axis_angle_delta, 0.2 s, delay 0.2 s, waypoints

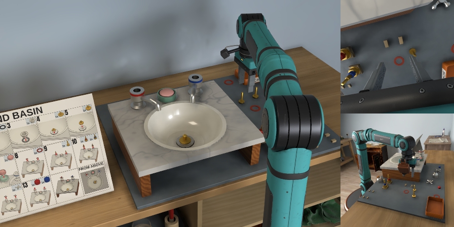R 689 -156 128, 0 0 -100, 99 11 0, 55. Camera -496 402 924, 79 -18 -58, -25 -97 -3

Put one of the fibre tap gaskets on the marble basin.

position: 0.2 -5.0 -7.4; rotation: -1.00 0.00 -0.03 0.8
